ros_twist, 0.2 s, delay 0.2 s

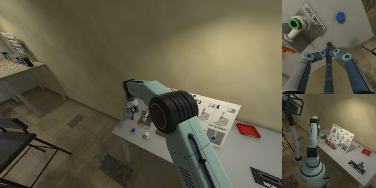R 502 358 89, -1 0 -100, -9 100 0, 1, tips 0 -9 146, 7 4 146, -7 4 146. Base. Camera 57 223 666, 76 11 -65, 15 -99 0

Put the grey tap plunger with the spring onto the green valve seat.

twist: {linear: {x: -0.038, y: -0.150, z: 0.139}, angular: {x: 0.01, y: -0.01, z: 0.23}}
gripper: {position: 0.000}
thumb: {thumb_x: 0.000, thumb_y: 0.000, thumb_z: 0.000}
index: {index_x: 0.000, index_y: 0.000, index_z: 0.000}
middle: {middle_x: 0.000, middle_y: 0.000, middle_z: 0.000}
cmd_vel: {linear: {x: 0.000, y: 0.000}, angular: {z: 0.00}}
